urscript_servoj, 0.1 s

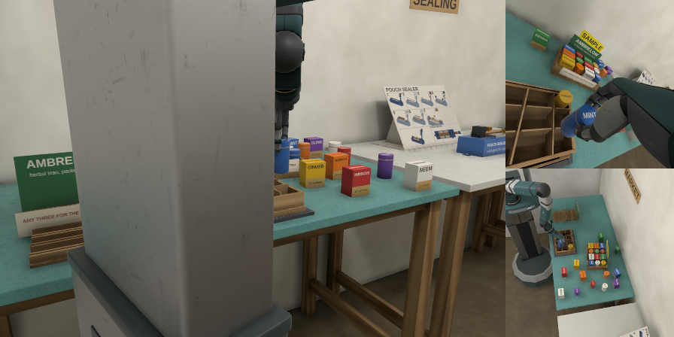R joints -41 64 130 -56 1, 352 275 165, 5 6 -100, 76 64 8, 40, tips 15 19 124, 21 74 125, 4 75 125. Torso joints 917. Base. Camera -257 -325 322, 64 73 -25, 75 -66 0
servoj([-0.7149, 1.1160, 2.2728, -0.9763, 0.0216])
rq_move(148)
set_thumb([0.015, 0.019, 0.124])
set_index([0.021, 0.074, 0.125])
set_middle([0.004, 0.075, 0.125])
set_torso([0.917])
set_base([0.000, 0.000, 0.0000])

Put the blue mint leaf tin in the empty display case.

servoj([-0.6858, 1.1619, 2.2646, -1.0111, 0.0400])
rq_move(187)
set_thumb([0.015, 0.027, 0.123])
set_index([0.021, 0.070, 0.125])
set_middle([0.004, 0.073, 0.125])
set_base([0.000, 0.000, 0.0003])
